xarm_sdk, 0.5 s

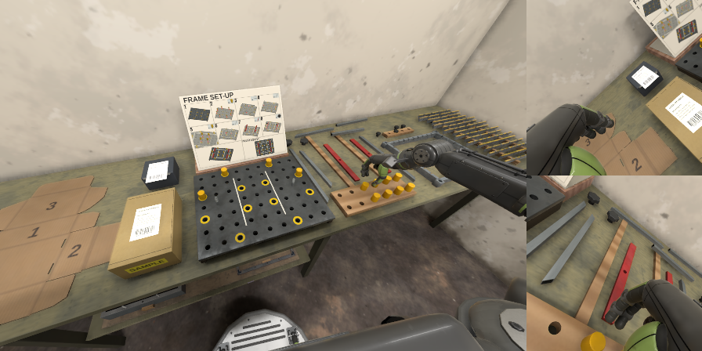R 492 -502 905, 0 0 -100, 100 6 0, 36, tips 15 22 125, 24 72 125, 6 72 126, -10 40 66, -21 39 59. L 302 430 1179, 0 0 -100, -100 0 0, 96, tips 15 12 123, 21 -106 124, 4 -106 125, -13 -107 122, -28 -104 102. Base. Head -10 45. Camera 101 -15 1390, 70 -12 -71, -18 -98 0
right.set_servo_cartesian([492.4, -502.5, 904.9, -179.9, 0.0, 93.4])
right.set_gripper_position(315)
right.move_thumb(14.9, 21.5, 124.6)
right.move_index(23.6, 72.0, 125.5)
right.move_middle(6.3, 72.3, 125.7)
right.move_ring(-10.0, 40.1, 65.9)
right.move_little(-21.1, 39.3, 59.2)
left.set_servo_cartesian([301.8, 429.6, 1179.0, -180.0, 0.1, -90.0])
left.set_gripper_position(850)
left.move_thumb(15.1, 12.0, 123.1)
left.move_index(21.1, -105.7, 124.2)
left.move_middle(4.0, -106.2, 125.3)
left.move_ring(-12.5, -106.9, 121.5)
left.move_little(-28.1, -104.4, 102.2)
base.move(0.0, 0.0, 0.0)
head.move(-10.1, 44.9)

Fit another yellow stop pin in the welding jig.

right.set_servo_cartesian([492.8, -503.1, 868.4, -179.9, 0.1, 93.4])
right.move_thumb(14.9, 21.4, 124.6)
right.move_index(23.6, 71.8, 125.5)
right.move_middle(6.3, 72.7, 125.7)
right.move_ring(-10.1, 40.3, 65.5)
right.move_little(-21.5, 39.3, 58.6)
left.set_servo_cartesian([301.8, 429.8, 1178.9, -180.0, 0.1, -90.0])
head.move(-10.0, 44.9)
